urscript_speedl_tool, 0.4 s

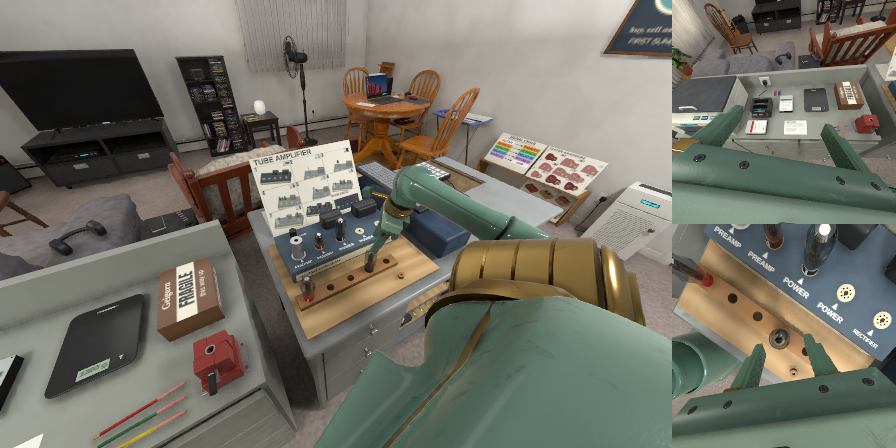R 116 456 467, -28 96 8, 22 -1 97, 54. L -503 45 -219, -51 55 66, 86 32 40, 110. Base. Head -50 40. Camera 605, 0 64 77, 100 0 0

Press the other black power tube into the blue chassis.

speedl(in_tool([-0.021, -0.013, 0.044, 0.04, 0.01, -0.13]), a=5) # right
rq_move(130) # right
speedl(in_tool([0.000, 0.000, 0.000, 0.00, 0.00, 0.00]), a=5) # left
rq_move(0) # left
set_base([0.000, 0.000, 0.000])
set_head([0.00, 0.00])
